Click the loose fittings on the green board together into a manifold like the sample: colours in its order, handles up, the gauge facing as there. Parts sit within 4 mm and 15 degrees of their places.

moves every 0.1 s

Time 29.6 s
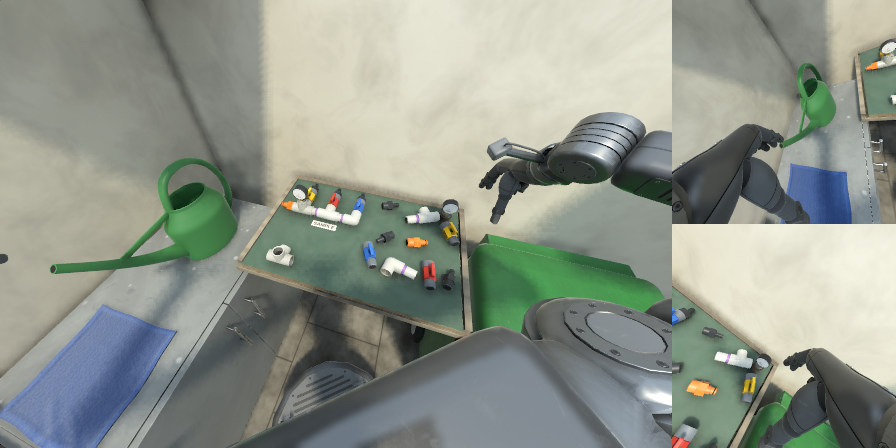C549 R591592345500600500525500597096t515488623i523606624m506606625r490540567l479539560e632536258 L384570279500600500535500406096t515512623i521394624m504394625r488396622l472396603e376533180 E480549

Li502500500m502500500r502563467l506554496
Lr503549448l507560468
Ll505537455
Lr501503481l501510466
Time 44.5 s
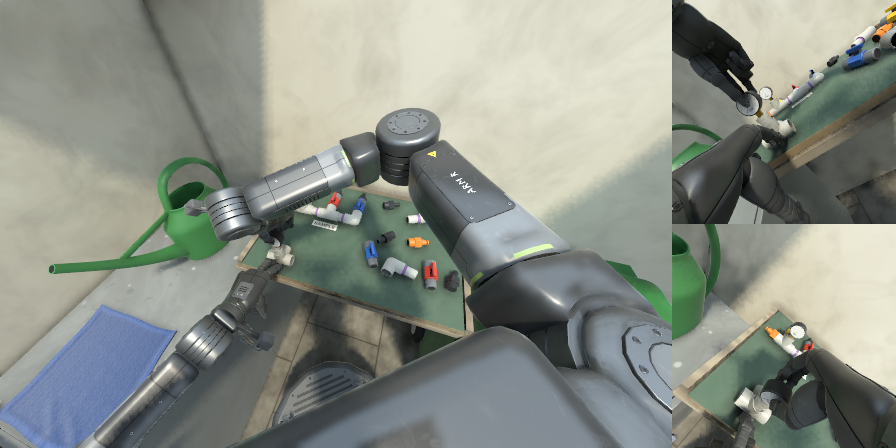C550 R462618339501600500522500597017t519530624i525563626m505561625r490543556l478542551e531552334 L456647318510591541479542412096t515512623i523394624m506394625r490460566l478461560e399619214 E480549

R501505500
R501505499
R501505499
R501505500
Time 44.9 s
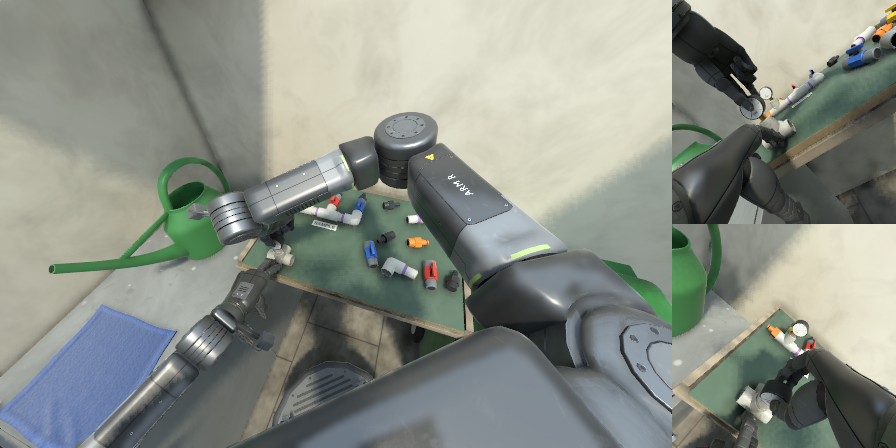C550 R462620338501600500522500597017t518530624i526562626m505561625r490543556l478542551e530554334 L456647318510591541479542412096t515512623i523394624m506394625r490460566l478461560e399619214 E480549

R501499500
hold
hold
R501499500
